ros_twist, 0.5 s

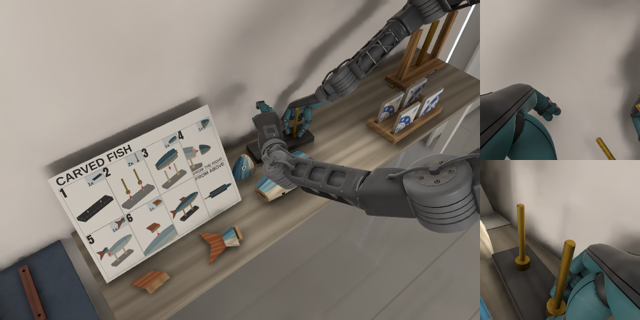R 538 -191 840, 13 40 -91, 95 -30 0, 22, tips 15 26 125, 24 64 125, 6 64 125, -10 40 66. L 628 -50 977, 25 -67 -70, -25 66 -71, 96, tips 15 12 123, 24 -106 124, 6 -106 125, -10 -40 66. Base. Camera 588 732 1716, 9 -66 -75, -99 -14 0

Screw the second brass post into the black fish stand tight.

right_twist: {linear: {x: -0.006, y: 0.000, z: 0.000}, angular: {x: 0.01, y: -0.01, z: -2.01}}
right_gripper: {position: 0.001}
right_thumb: {thumb_x: 0.004, thumb_y: 0.048, thumb_z: -0.015}
right_index: {index_x: -0.002, index_y: -0.019, index_z: -0.006}
right_middle: {middle_x: 0.000, middle_y: -0.018, middle_z: -0.008}
right_ring: {ring_x: 0.000, ring_y: 0.000, ring_z: -0.009}
left_twist: {linear: {x: 0.000, y: 0.000, z: 0.000}, angular: {x: 0.00, y: 0.00, z: 0.00}}
left_gripper: {position: 0.096}
left_thumb: {thumb_x: 0.000, thumb_y: 0.000, thumb_z: 0.000}
left_index: {index_x: 0.000, index_y: 0.000, index_z: 0.000}
left_middle: {middle_x: 0.000, middle_y: 0.000, middle_z: 0.000}
left_ring: {ring_x: 0.000, ring_y: 0.000, ring_z: 0.000}
cmd_vel: {linear: {x: 0.000, y: 0.000}, angular: {z: 0.000}}
